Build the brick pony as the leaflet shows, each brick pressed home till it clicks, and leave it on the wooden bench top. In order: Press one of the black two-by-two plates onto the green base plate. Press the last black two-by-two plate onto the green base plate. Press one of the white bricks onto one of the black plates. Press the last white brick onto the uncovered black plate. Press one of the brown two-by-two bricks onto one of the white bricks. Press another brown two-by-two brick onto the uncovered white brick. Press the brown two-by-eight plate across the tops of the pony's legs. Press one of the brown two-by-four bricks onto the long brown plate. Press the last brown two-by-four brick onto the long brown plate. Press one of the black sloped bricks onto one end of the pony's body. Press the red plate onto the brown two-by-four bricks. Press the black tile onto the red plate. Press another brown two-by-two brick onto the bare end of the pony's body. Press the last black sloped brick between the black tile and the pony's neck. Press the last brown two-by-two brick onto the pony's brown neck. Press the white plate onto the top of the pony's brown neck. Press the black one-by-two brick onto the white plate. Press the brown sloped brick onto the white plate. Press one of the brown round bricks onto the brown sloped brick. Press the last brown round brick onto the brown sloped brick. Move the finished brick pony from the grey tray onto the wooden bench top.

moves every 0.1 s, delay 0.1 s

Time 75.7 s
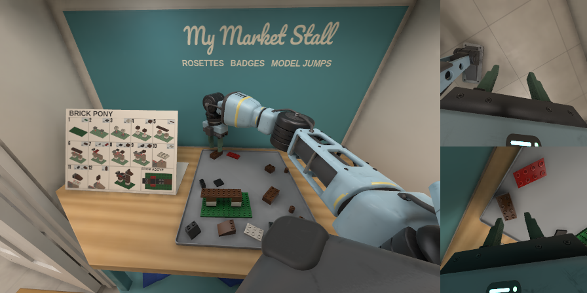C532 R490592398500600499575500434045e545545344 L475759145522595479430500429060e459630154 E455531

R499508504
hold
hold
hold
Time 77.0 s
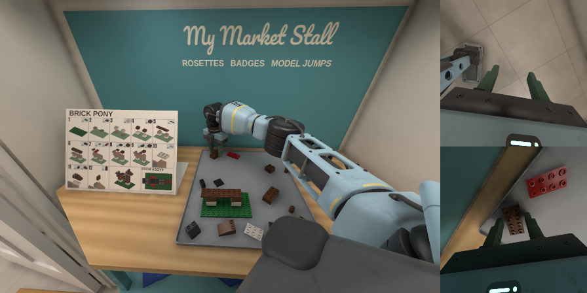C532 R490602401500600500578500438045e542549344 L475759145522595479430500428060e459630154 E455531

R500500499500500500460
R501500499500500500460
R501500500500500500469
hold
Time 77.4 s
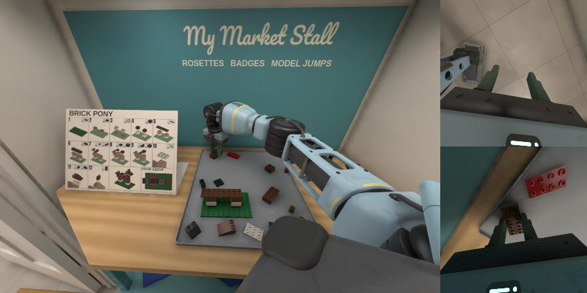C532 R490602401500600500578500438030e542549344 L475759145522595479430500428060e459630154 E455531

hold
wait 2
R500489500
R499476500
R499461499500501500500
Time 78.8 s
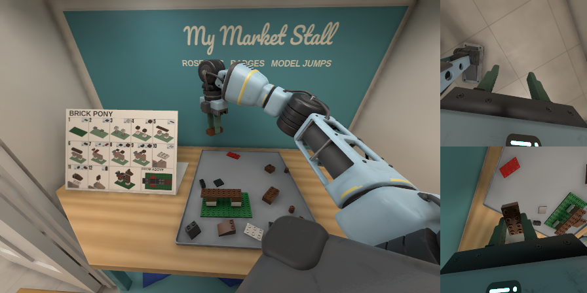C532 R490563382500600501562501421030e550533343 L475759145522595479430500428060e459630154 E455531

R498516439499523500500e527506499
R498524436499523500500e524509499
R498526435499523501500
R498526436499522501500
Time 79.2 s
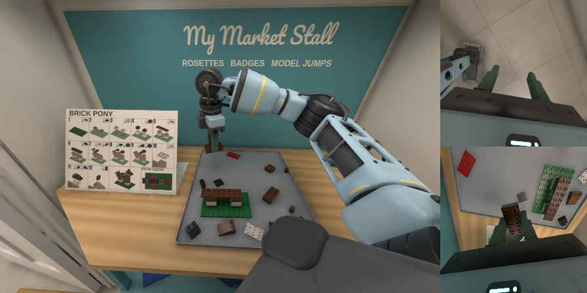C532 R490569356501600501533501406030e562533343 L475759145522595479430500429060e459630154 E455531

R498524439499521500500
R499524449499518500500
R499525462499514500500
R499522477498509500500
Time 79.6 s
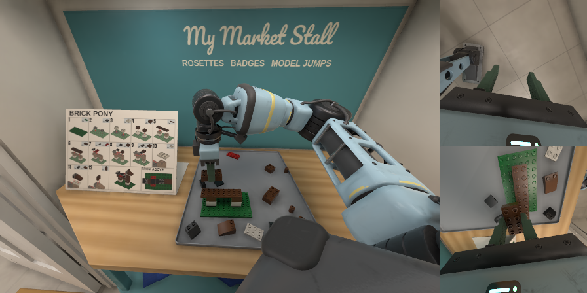C532 R490579333501600501505501400030e565536343 L475759145522595479430500429060e459630154 E455531

R499517490
R500511497
hold
hold
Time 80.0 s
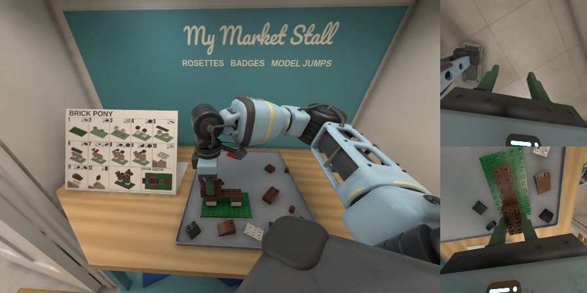C532 R489586329501600499499499400030e564539343 L475759145522595479430500429060e459630154 E455531

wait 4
R499501501
R499502501
R499504500
R500505500
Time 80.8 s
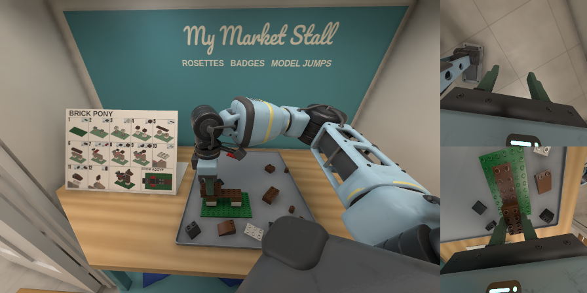C532 R489586329501600499500499400030e564539343 L475759145522595479430500429060e459630154 E455531

R500508500
R501512500
R502517500499500499500e501503500
R502520500
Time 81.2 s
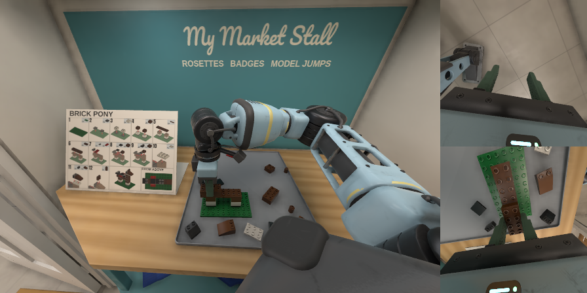C532 R489588329500600500499500400031e564540344 L475759145522595479430500428060e458630155 E455531

R503520500
hold
hold
R501510500
R500502500500500499512
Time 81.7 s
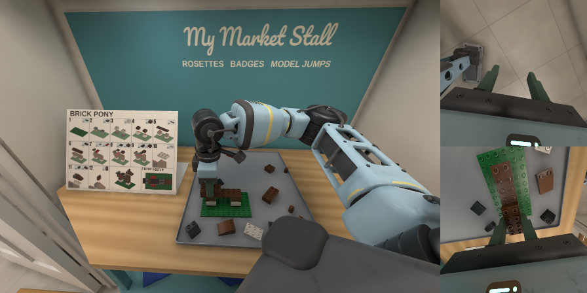C532 R489588330500600499499499400030e564540344 L475759145522595479430501428060e459630155 E455531

R500500500
hold
hold
hold
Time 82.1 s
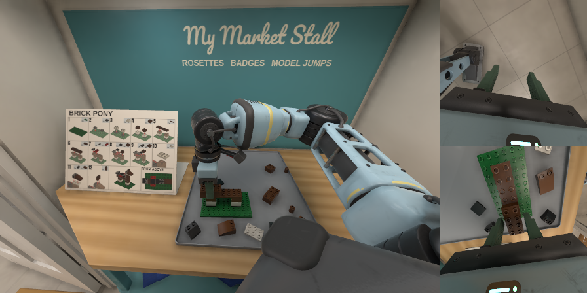C532 R489588329501600500499500400042e564540343 L475759145522595479430500429060e459630154 E455531

hold
R503488501500499500500
R509477501500496500500
R529478504500487500500
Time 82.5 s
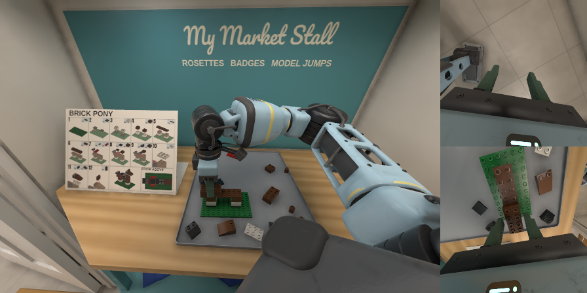C532 R490585329501600500501500400042e565539343 L475759145522595479430500428060e459630154 E455531

R549488507500477500503
R562502510500472500500
R566515510500470500500
R565521510499470500500
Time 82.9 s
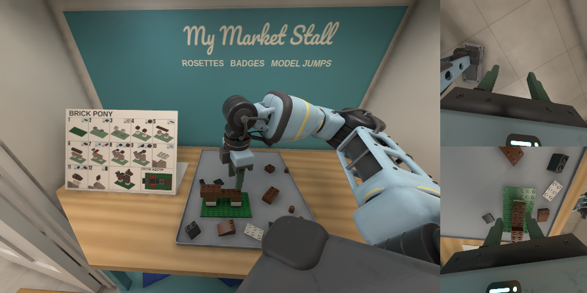C532 R511582333500600500534500406045e583541338 L475759145522595479430500428060e459630154 E455531

R562522509499471499500
R552520507500475499500
R540518505500481499500
R524515503500488500500
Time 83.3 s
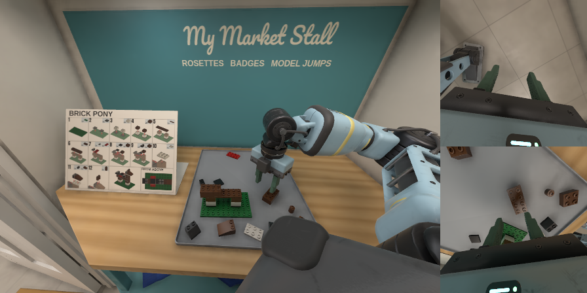C532 R535591336500600500568500426045e608547323 L475759145522595479430500428060e458630154 E455531

R511512502500494500500
R504507501e503503497
Re500503500
hold
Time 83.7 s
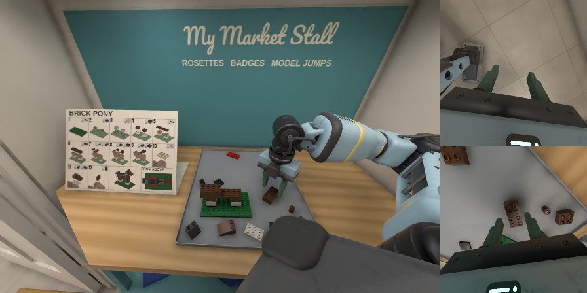C532 R540595337500600500573500432045e614549317 L475759145522595478430500428060e458630154 E455531

hold
hold
R500510500
R501519500
R501518500
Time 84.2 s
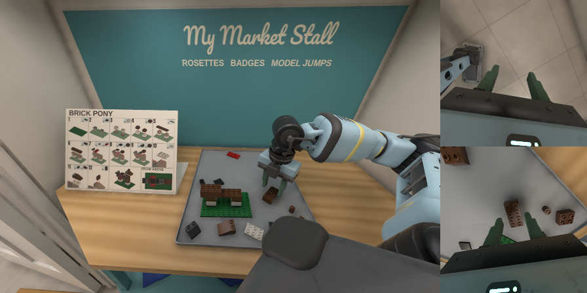C532 R540597337500600500573500432045e614549317 L475759145522595479430500429060e458630153 E455531

R500512499
R500506500
hold
hold
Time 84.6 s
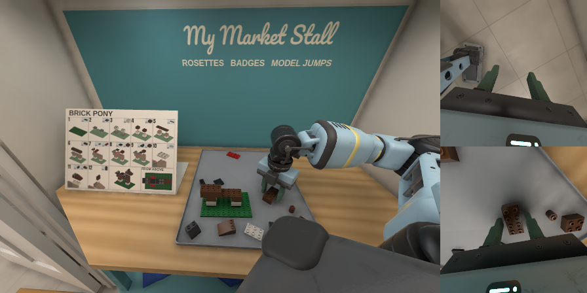C532 R540603337500600500573500432045e615549316 L475759145522595479430500428060e458630153 E455531

R500500500500499500460
R500500500500499500460
R500500500500500500460
R500500500500500500469
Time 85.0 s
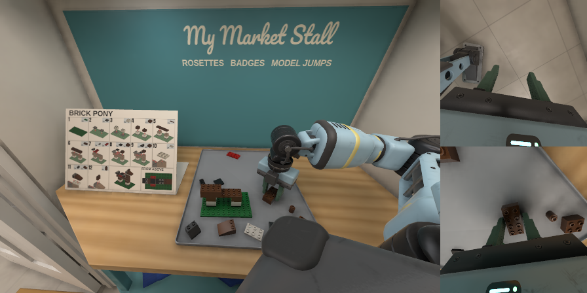C532 R540603337500600500574500432031e615549316 L475759145522595479430500428060e458630153 E455531

hold
hold
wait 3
R497488499500503500500
R491475498500507500500
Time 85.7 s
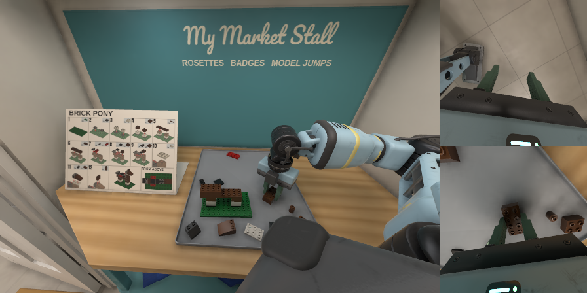C532 R540602337500600500573500432030e615549316 L475759145522595479430500428060e458630153 E455531

R476465495500516500500
R460461491500527500500
R449467489500534500500
R445475488500538501500e449484535
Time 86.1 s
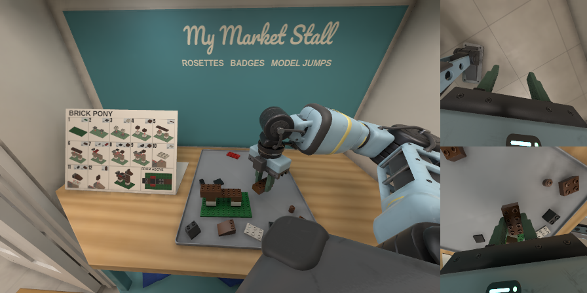C532 R528587334500600500550500414030e606547325 L475759145522595479430500428060e458630153 E455531

R449487488500536501500e452483528
R457498490500531501500
R473508493499520501500
R488511497500509501500
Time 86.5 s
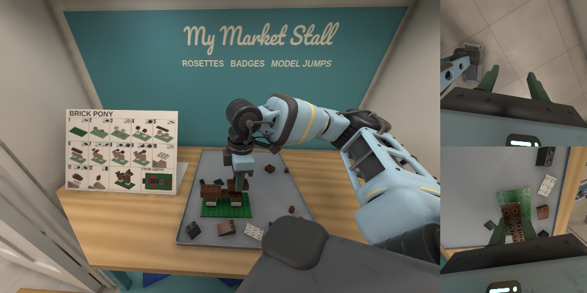C532 R508583329500600500504500400030e586541337 L475759145523595479430500428060e459630155 E455531

R497508499500503501500
hold
R500501500
hold
hold
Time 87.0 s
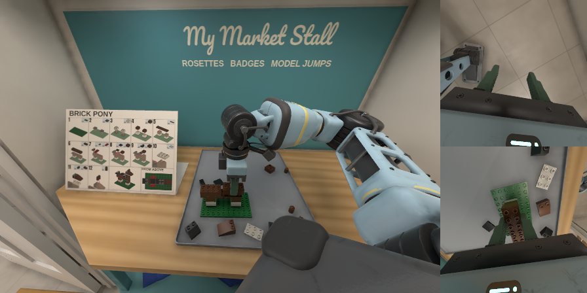C532 R506586329499600499500499400030e583542339 L475759145522595479430500428060e459630155 E455531

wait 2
R498500501
R496501501
R496502500
R499503500
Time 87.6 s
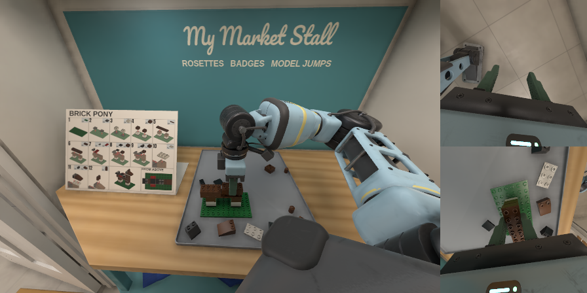C532 R505586329499600499500499400030e582542339 L475759145522595479430500428060e459630155 E455531

R500503500
R500504500
R501508500
R501512500500500499500
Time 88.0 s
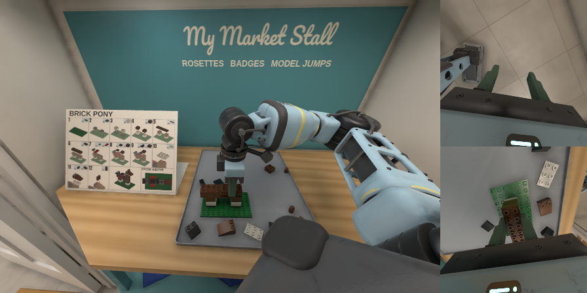C532 R505588329499600499500499400030e582542339 L475759145522595479430500428060e459630155 E455531

R502516500499500498500
R503519500
R503519500
hold
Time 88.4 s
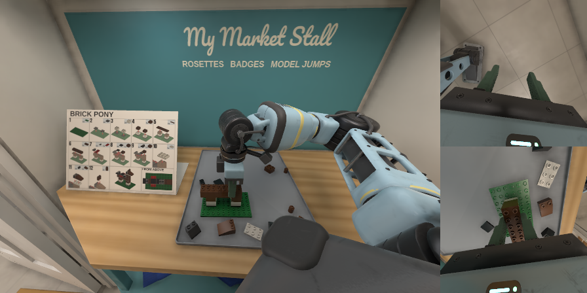C532 R505589330499600500500500400031e582543340 L475759145522595479430501429060e459630156 E455531

R503519500
hold
R503517500
R502510500499500499500
R501502500499500499512
R501500500
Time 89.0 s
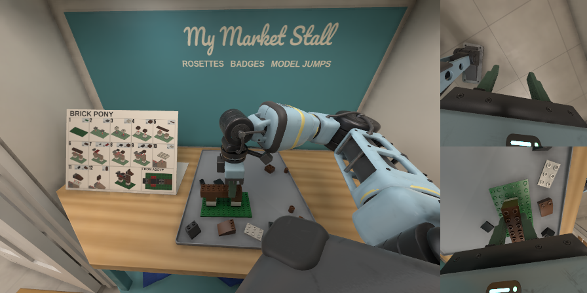C532 R505589329499600500500500400031e582543339 L475759145522595479430500428060e459630155 E455531

R500499500500500500500
hold
hold
hold
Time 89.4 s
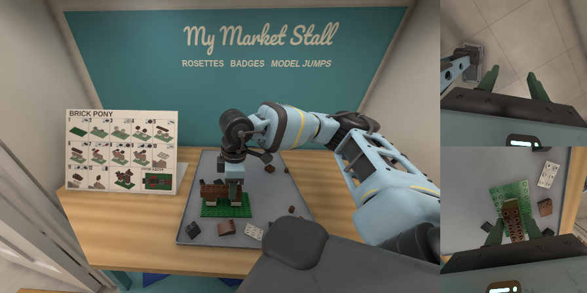C532 R505589329499600499500499400042e582543339 L475759145522595479430500428060e459630155 E455531

R499490500500497500500
R496479498500492500500
R490475493500479500500e487488503
R484477489500465500500e479486505
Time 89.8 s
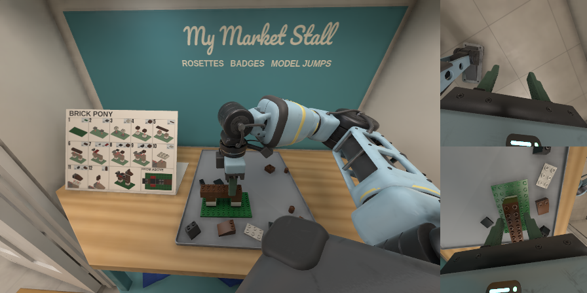C532 R504583328499600499509500400042e581542339 L475759145522595479430500428060e459630155 E455531

R480485486500457500500e475490506
R479494485500453500500e474496507
R479500485500452500500e474498506
R479504486500453500500e474499505
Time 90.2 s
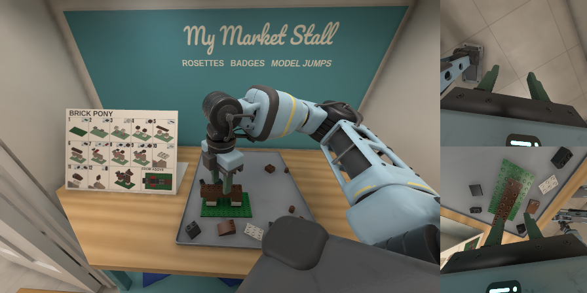C532 R496577322500600500568500426042e571537342 L475759145522595479430500429060e459630154 E455531

R479506486500453500500e474501504
R479508485500452500500e474503504
R479510485500452500500e473504503
R479512485500452500500e473505502
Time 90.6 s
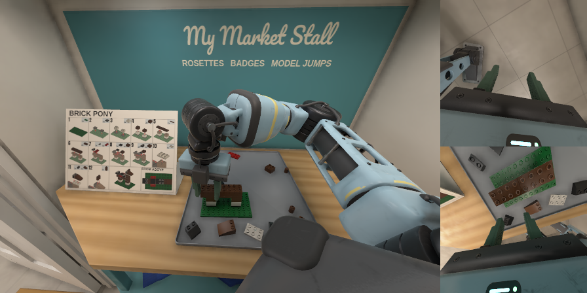C532 R487580316500600500599500488042e560537344 L475759145522595479430500429060e459630154 E455531

R480515486500453500500
R481519486500456500500
R484523489500463500500
R488525492500473500500
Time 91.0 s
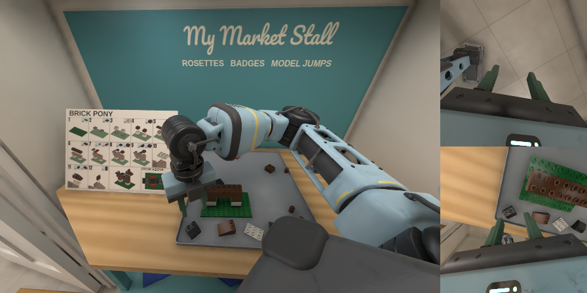C532 R479587310500600500585500553042e548541344 L475759145522595479430500429060e459630154 E455531

R494521495500485500500
R498514498500494500500
R500506499
hold
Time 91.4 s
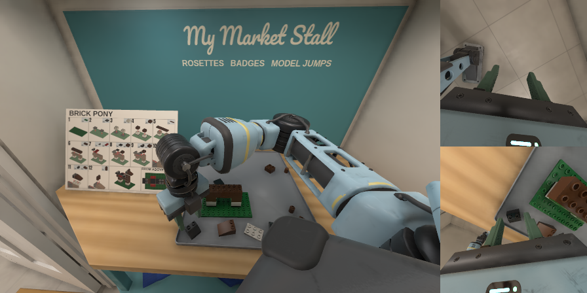C532 R476595308500600500573500568042e544546344 L475759145522595479430500429060e459630154 E455531

R500500500
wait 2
R501510499
R502519498e501506500
R502519498
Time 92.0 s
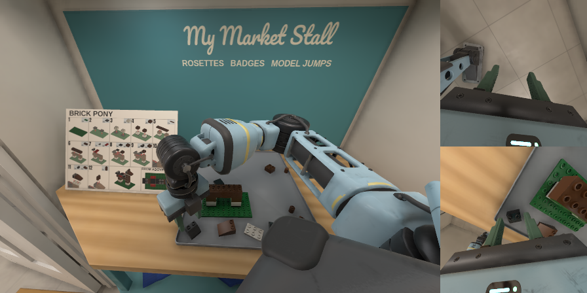C532 R476597308500600500573500568042e544547344 L475759145522595479430500428060e459630154 E455531

R500512499
R500506500
R500502500
hold
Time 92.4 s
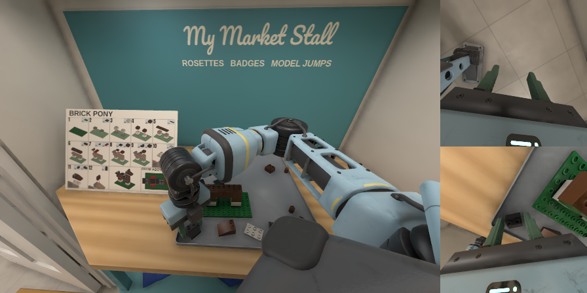C532 R477603307500600500573500568042e544549344 L475759145522595479430500428060e459630154 E455531

R500500500500500500460
R500500500500500500460
R500500500500500500464
hold
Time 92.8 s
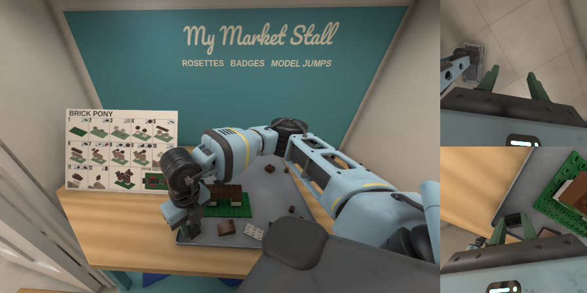C532 R477603307500600500573500568031e544549344 L475759145522595479430500428060e459630154 E455531

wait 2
R501493503500509500500
R502486507500520501500
R503478511500533501500
R504472514500543500500e510484500
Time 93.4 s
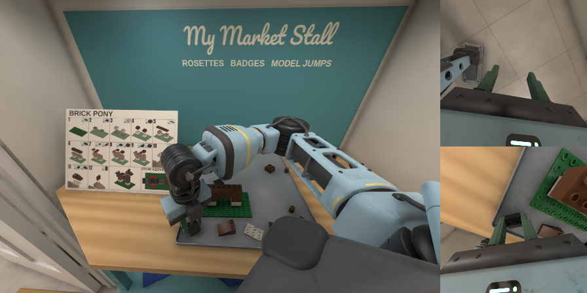C532 R477600309500600500582500557030e546548345 L475759145522595479430500428060e459630154 E455531

R504468516500549500500e510481500
R505468517500551500500e511483499
R506470517500552500500e511485499
R506471517500553500500e510485498
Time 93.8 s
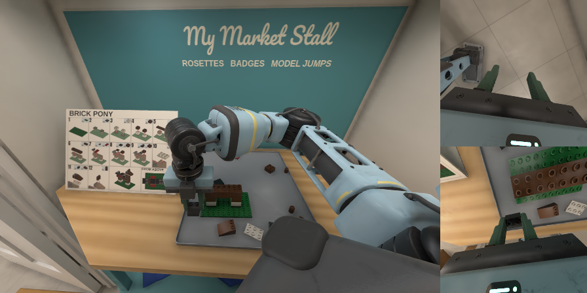C532 R479587315499600500600501492030e550541344 L475759145522595479430500428060e459630155 E455531

R505474517500553500500e509487498
R505477517500553500500e509489498
R505483518500553500500e509491498
R505491517500551500500e509494499
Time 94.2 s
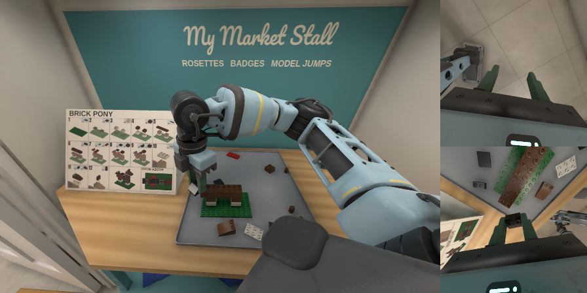C532 R481575322500600500564500423030e554535344 L475759145522595479430500428060e459630154 E455531

R504507514500543500500e509501500
R503519510500532500500e508506500
R502522506500518500500
R501515502500507501500
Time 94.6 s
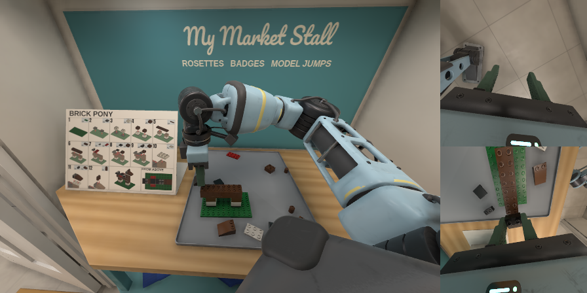C532 R483577329500600499506499400030e558535343 L475759145522595479430500428060e459630154 E455531

R500508500
R500503500500500500500
hold
hold
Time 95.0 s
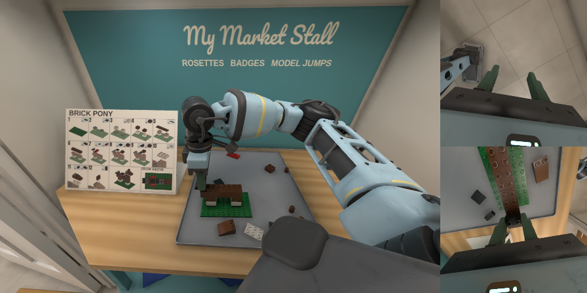C532 R483581329499600499500499400030e559537344 L475759145522595479430500429060e458630154 E455531

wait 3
R499500500
hold
R499502500
R500504500
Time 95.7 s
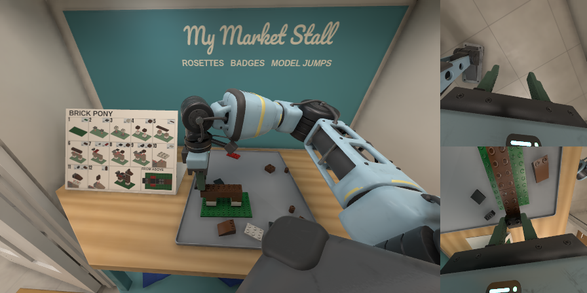C532 R483581329499600499500499400030e558537344 L475759145522595479430500428060e458630154 E455531

R500506500
R500506500
R500508500
R501508500500500499500
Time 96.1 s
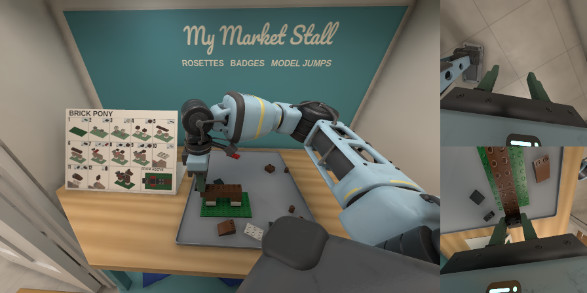C532 R483583329499600499500499400030e558537344 L475759145522595479430500428060e458630154 E455531

R501507500
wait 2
R500503500500500500500
R500500500500500500512
hold
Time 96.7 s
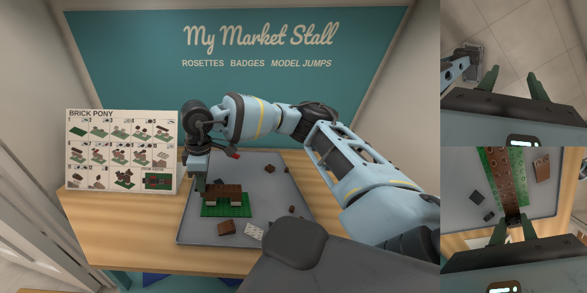C532 R483583329500600499500499400030e558538344 L475759145522595479430500428060e458630154 E455531

hold
hold
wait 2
R500487501
R502476504500498500500
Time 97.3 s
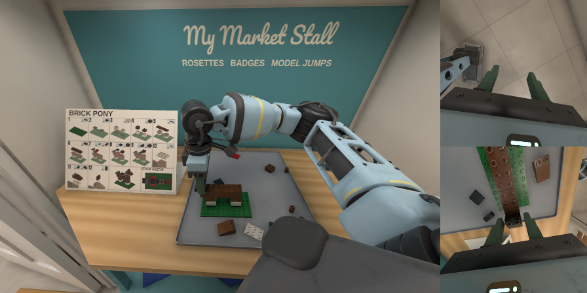C532 R483583329500600499500499400042e558538344 L475759145522595479430500428060e458630154 E455531

R508474519500492500500
R517480537500485500528
R524496552500480500500e524503497
R527512560500476500500e524508498
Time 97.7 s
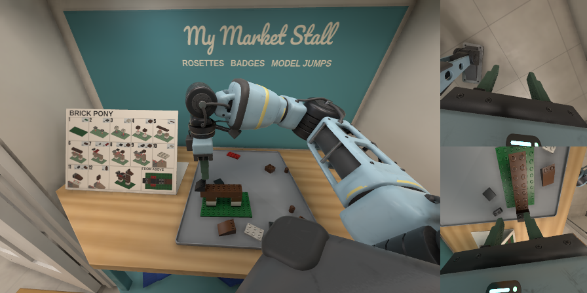C532 R486573337499600499511499401048e562536343 L475759145522595479430500429060e458630154 E455531

R528520562500474499500e521511498
R529521562501474499500
R529521562501474499500
R528521562501474499500
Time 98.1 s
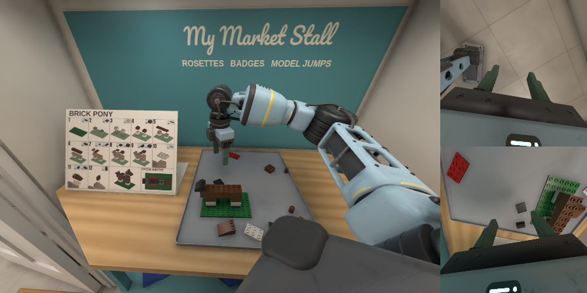C532 R498580363499600499546499411070e570540342 L475759145522595479430500428060e459630155 E455531

R527520561500475500500
R525519557500477500500
R521517547501480500500
R516515536501484499500
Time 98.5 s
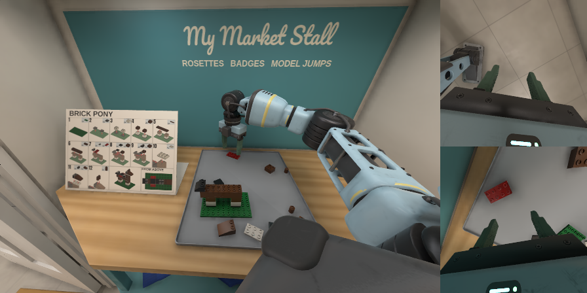C532 R509589390499600499575500433070e569544343 L475759145522595479430500428060e459630155 E455531

R509513522501490499500
R502512510
R500508503501499500500
hold
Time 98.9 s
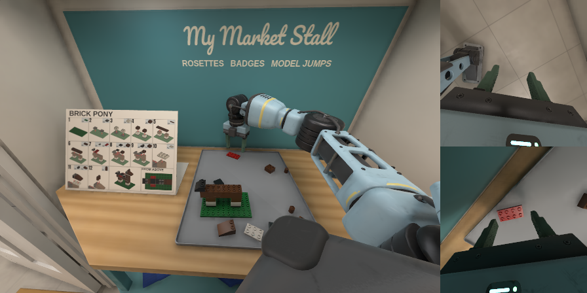C532 R514594400500600500584500446070e566545344 L475759145522595479430500428060e459630155 E455531

hold
hold
hold
R496507500500500500503
R492515501
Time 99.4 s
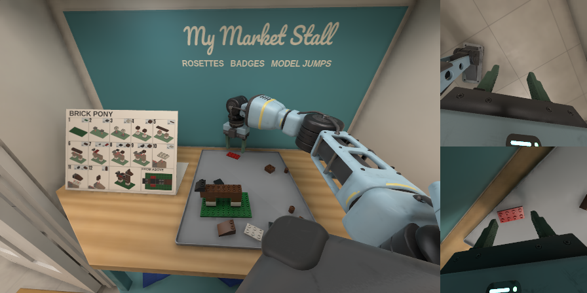C532 R514595400500600500584500446070e566546344 L475759145522595479430500428060e459630155 E455531

R494518501
R497517500e499502500
R500513499
R500507500
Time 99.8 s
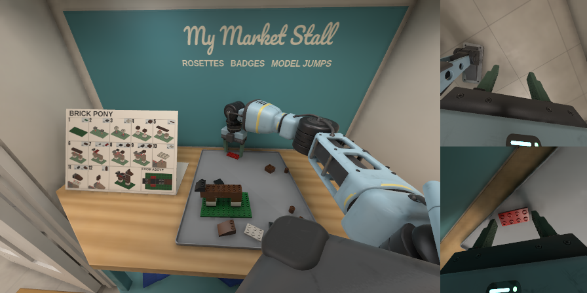C532 R511602401500600500584500446073e564548344 L475759145522595479430500428060e459630154 E455531

R500503500
hold
hold
R500500500500500500460
R500500500500500500460
